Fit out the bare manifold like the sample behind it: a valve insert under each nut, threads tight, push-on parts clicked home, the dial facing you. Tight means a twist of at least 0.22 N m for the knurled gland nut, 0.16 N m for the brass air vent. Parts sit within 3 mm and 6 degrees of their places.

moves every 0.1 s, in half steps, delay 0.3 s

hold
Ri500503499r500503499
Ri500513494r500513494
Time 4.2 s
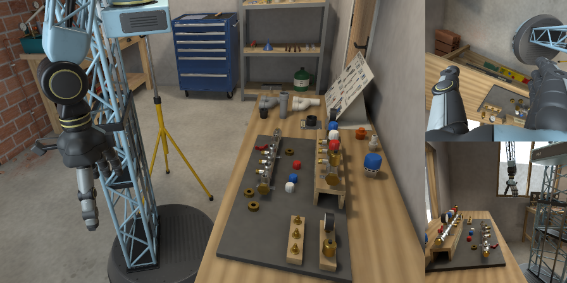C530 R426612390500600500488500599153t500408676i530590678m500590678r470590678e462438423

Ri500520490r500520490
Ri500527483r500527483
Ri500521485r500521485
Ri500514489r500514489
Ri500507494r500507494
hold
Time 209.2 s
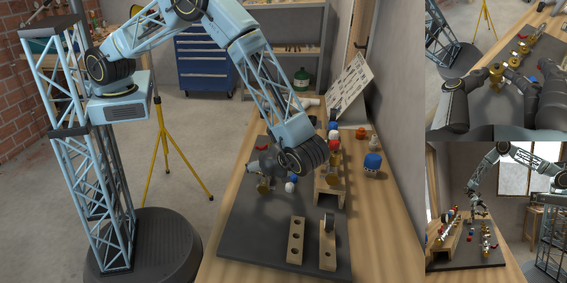C530 R532644455471557577593500536025t500475675i530595676m500523678r470596676e492516455

R510514510512468511500
R502510504505480506500
R500506503503488502500
R500504503502494501500
hold
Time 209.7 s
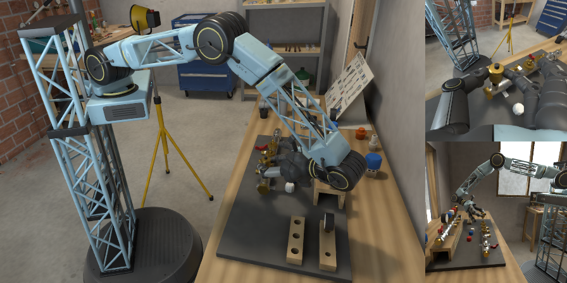C530 R536646457440538570576500565025t500475675i530595676m500523678r470596676e503543454

R500500500
hold
hold
R499502502498498499500
R499508502498496499500
R499512502496496499500
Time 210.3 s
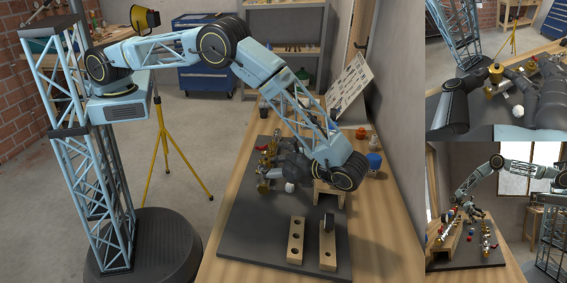C530 R536647457437536568573500568025t500475675i530595676m500523678r470596676e505546455

R499514502496496499500
R499512502
R499514502498498499500
R500512500
hold
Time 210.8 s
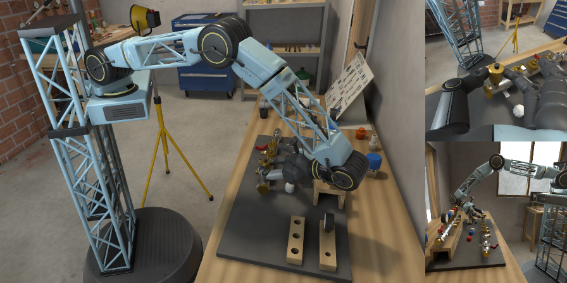C530 R536649457435538566572501570025t500475675i530595676m500523678r470596676e506546457

hold
R501504498
R501506498
hold
hold
R500504500500508500500
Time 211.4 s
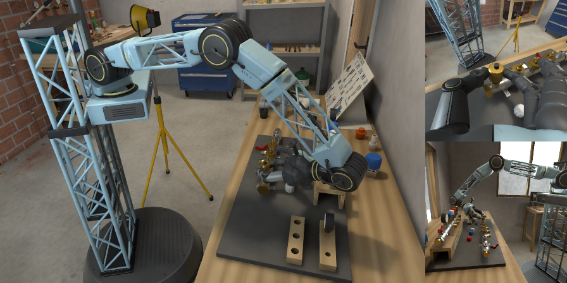C530 R536651457435539565571501570025t500475675i530595676m500523678r470596676e506547457

R498504499500516500500
R498504499500524500500
R497504498498528499500
R497504498498530499500
R497504498500532500500
R497504498499536502500
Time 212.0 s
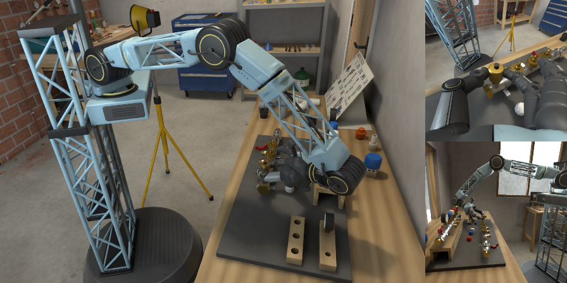C530 R535651457439538570576501565025t500475675i530595676m500523678r470596676e504546454

R494504498500538500500
R494504498498540499500
R494504498500540500500
R493504500499542502500
R493504500500542500500e461464475
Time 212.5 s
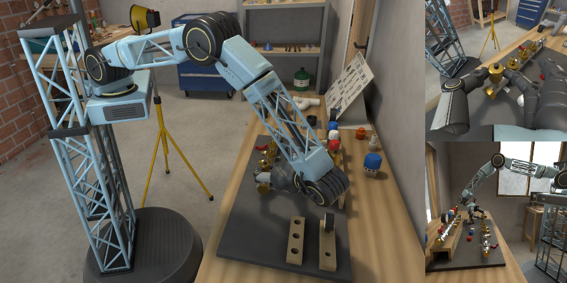C530 R535651457463539585592501540025t500475675i530595676m500523678r470596676e497541446

R493504500498542499500
R493504500498542499500
R492504501499542502500
R492504501499542502500
R492504501499540502500
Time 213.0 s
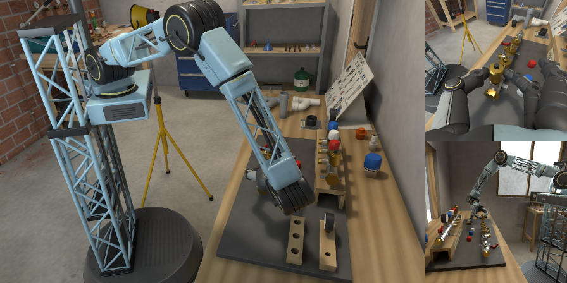C530 R534651457495538592600501506025t500475675i530595676m500523678r470596676e487532439

R493504503500538500500
R493504503500538500500
R493504503499536502500e470474491
R493504503499532502500
R495504504499528502500
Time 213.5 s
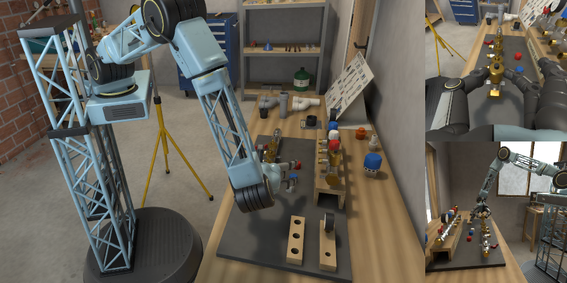C530 R534651457526539588596501471025t500475675i530595676m500523678r470596676e476523435

R495504504500526500500
R495504504500522500500
R496504502500514503500
hold
hold
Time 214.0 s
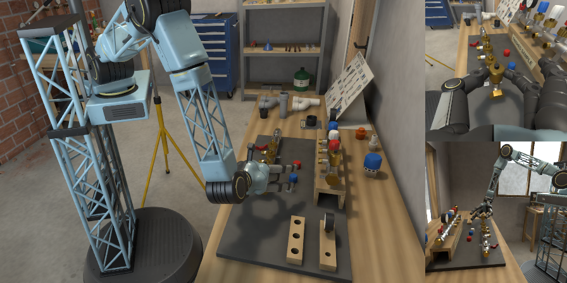C530 R533651457549539578585501447025t500475675i530595676m500523678r470596676e469517432

R499502502500500500500
R499498502
hold
R499496502
hold
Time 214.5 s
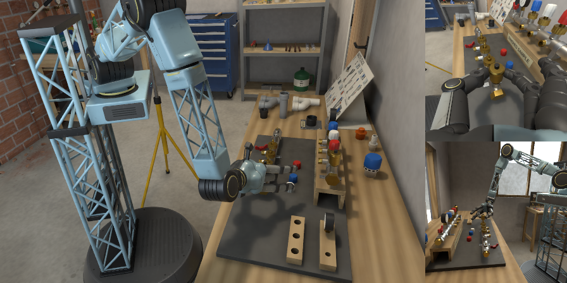C530 R533651457553539575581501442025t500475675i530595676m500524678r470596676e467515432

hold
hold
R499494502
hold
Rt500515495m500473488r500499500
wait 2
R499498502t500508498m500486495
R502500501t500501500m500500501r500501500
Rt500499500m500501500
R503500500
Rt500499499m500500499
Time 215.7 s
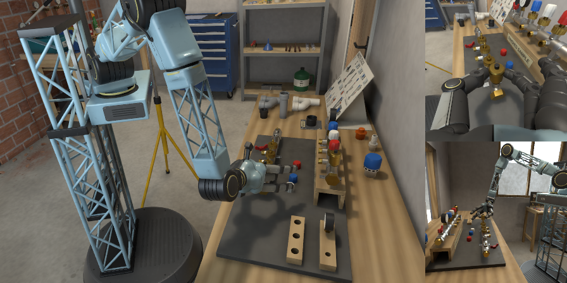C530 R533651457553539575581501442026t500475675i530595676m500524678r470595676e467515432

R503500500499500502500m500501500
R503498500495494504500t500496500i500502499m500505500r500501499
R503496500487486508500t500491500i500515492m500508500r500515492
R506494499476472513500t500488501i500520489m500508500r500517490
R509494501467460518500t500493501i500517490r500516490
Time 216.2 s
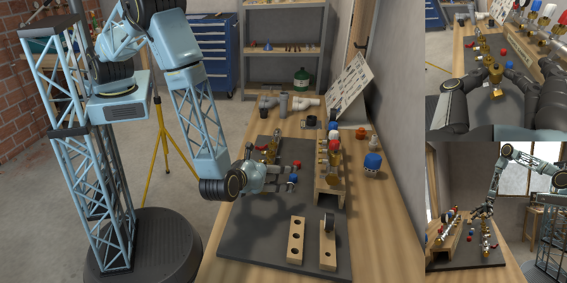C530 R533651457553540575582502442031t500472675i530595676m500526678r470596676e467515432

R510494503457450519500t500498501i500514490r500514490
R509492504451444517500t500501500i500511491r500512490
R508490506448440512500t500501500i500509493r500509493e564452617
R509492509447434506500e558454622
R507494510444428500500
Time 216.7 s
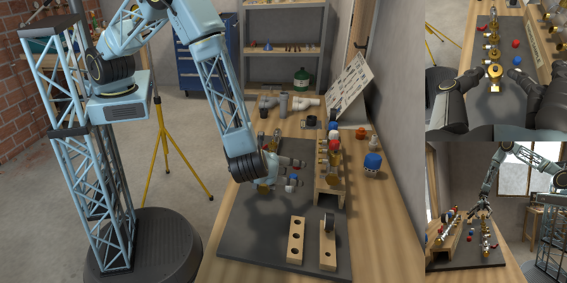C530 R534650457523564574595501469049t500463676i530618663m500534678r470618663e477507446

R505494511441420493500
R502494511443412484500
R501494513447404475500
R499494509454394468500r500501499
R493494507462386463500
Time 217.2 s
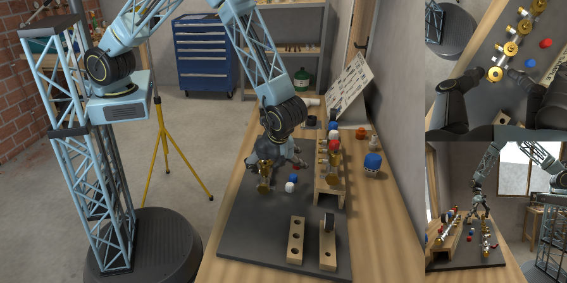C530 R535649458488592538595500530048t500463676i530625657m500535678r470624658e489495474

R494496505478382469500
R495498504492382484500
R498500499498384496500e473494459
R498500499500386500500
R497498500500398500500
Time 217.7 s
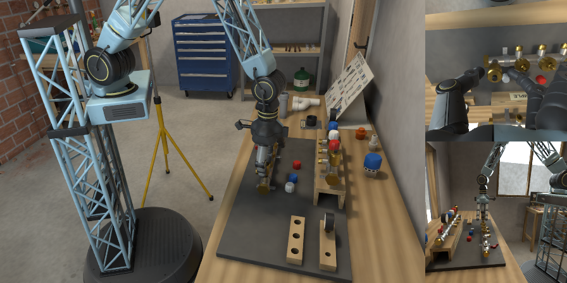C530 R534648459500600501529500596048t500463676i530625657m500535678r470624658e482481489

R497498500500414500500
R500500500500438500500
R500500500500460500500
R500500500502478501500
R500500500503490500500
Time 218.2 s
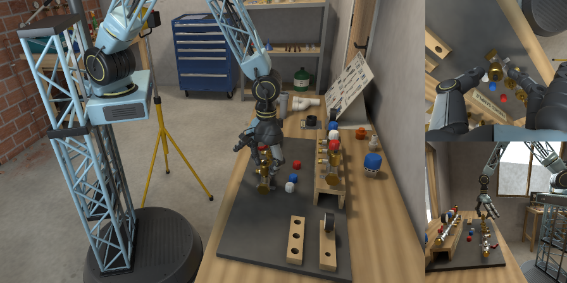C530 R534648459500600500449500586048t500463676i530625657m500535678r470624658e476481478

R500500500501496498500
hold
hold
hold
Rt500501500m500499500
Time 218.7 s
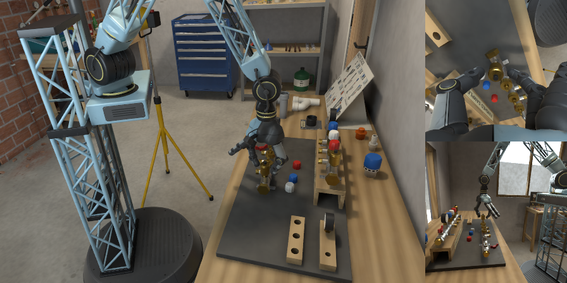C530 R534648459500600500432500573048t500463676i530625657m500535678r470623658e474481474

R498502499t500505500m500495500
Rt500506500m500494500
Rt500506500m500494500
Rt500506500m500494500
Rt500506500m500494500
Rt500506500m500494500
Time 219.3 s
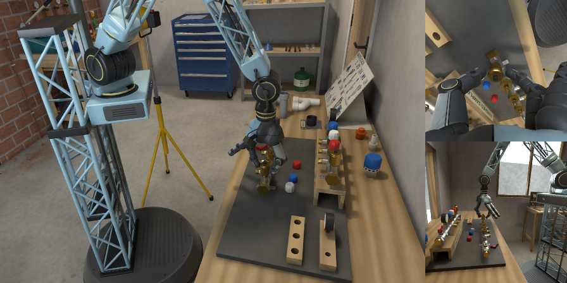C530 R534648459500600500432500573040t500467676i530625657m500530678r470623658e474481474

Rt500501500m500494500
Rt500503499m500496499r500501499
R499500502500502500500t500508497i500497502m500488495r500498501
R499500502500514500500t500514495i500493506m500481492r500494505e508498516
R500498500499530502500t500515495i500493506m500480492r500492506
R499498502499554502500t500515495i500492506m500480492r500493505
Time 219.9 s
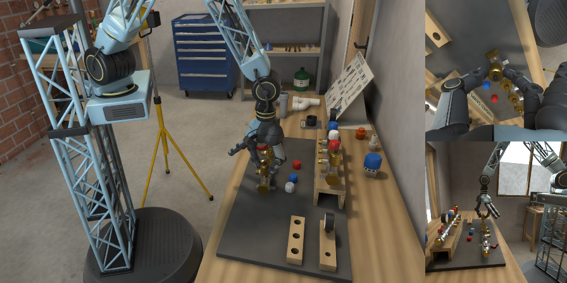C530 R534648459500600500432500573029t500472676i530625657m500524679r470623658e474481474

R500498500500578500500i500492506r500495503
R500498500500598500500i500492506r500499501
R502498501500610500500i500492505
R502498501500616500500i500492505r500503498
R502498501500618500500
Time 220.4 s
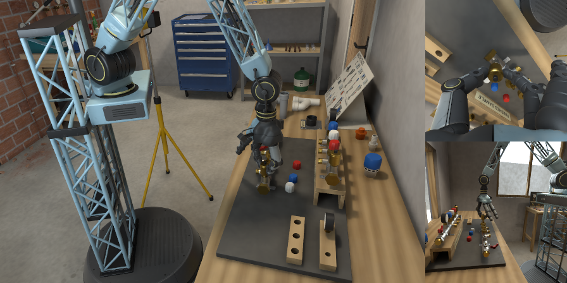C530 R534649459500600500462500592026t500473676i530614666m500522678r470607671e477481480

R500498500499618502500i500493504e529502560
R500498500499616502500
R500498500500616500500
R500498500500616500500
R500498500500616500500i500498501r500502499e529512560
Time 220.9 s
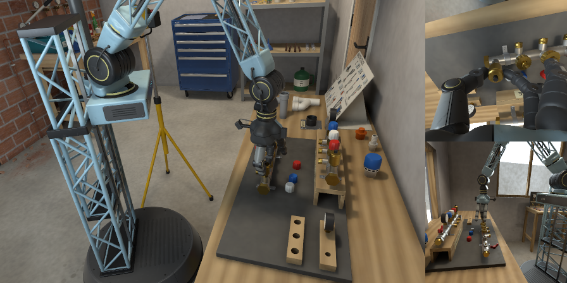C530 R534649459500600500558500581026t500473676i530604672m500523678r470606671e483481492

R500498500499616502500
R500498500499614502500
R500498500500612500500
R500498500500610500500
R500498500500608500500
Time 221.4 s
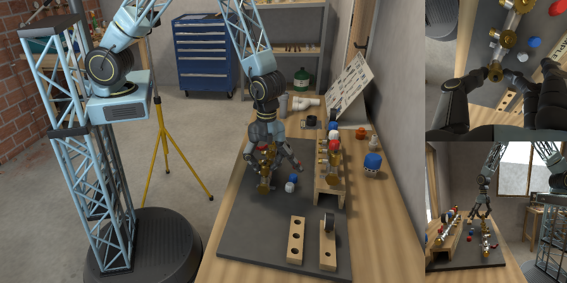C530 R534649459500600500600500491026t500473676i530599675m500523678r470607671e490483506

R500498500499606502500e526524557
R498498499499606502500
R500498500499604502500
R498498499500602500500e525528552
R498498499500602500500
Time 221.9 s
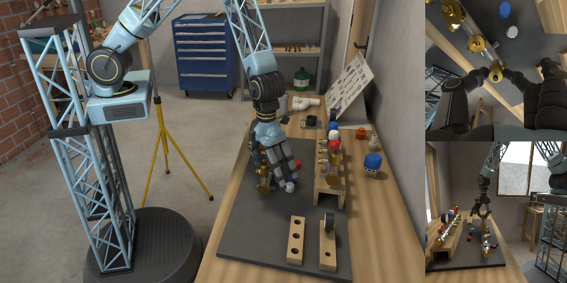C530 R534649458500600500549500413026t500473676i530599675m500523678r470608670e496488518

R499498502500600500500
R499498502500598500500
R497498500500598500500
R499498502500598500500e519536545
R499498502500596500500
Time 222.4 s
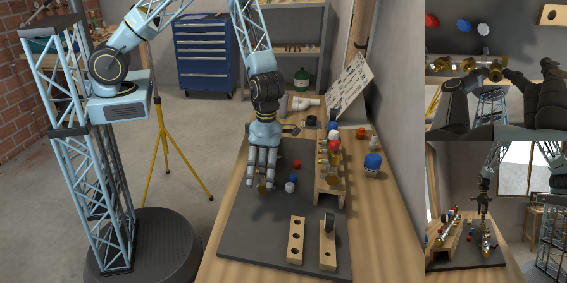C530 R534649458500600500460500408026t500473676i530599675m500523678r470608670e502495531

R499498502500594500500
R499498502502594501500
R499498502502594501500e515536538
R499498502500594500500
R499498502499592502500
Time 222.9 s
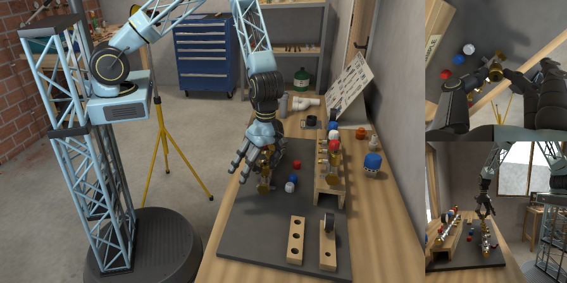C530 R534649458501600500405500470026t500473676i530599675m500523678r470608670e507503542

R499498502500590500500
R499498502500580500500e510528527
R499498502500560500500
R499498502500536500500
R499498502500516500500
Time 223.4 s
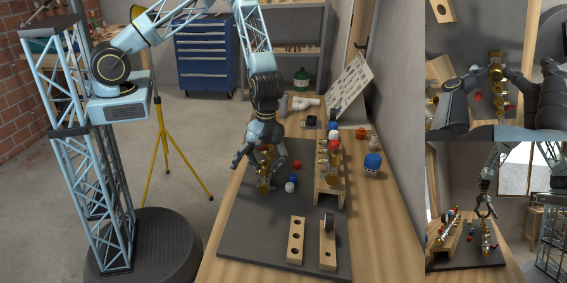C530 R534649459500600500409500543026t500473676i530599675m500523678r470608670e510512550

hold
hold
Rt500512496i500499500m500484494
R499496502t500504499m500494498
Rt500499500i500501500m500501500
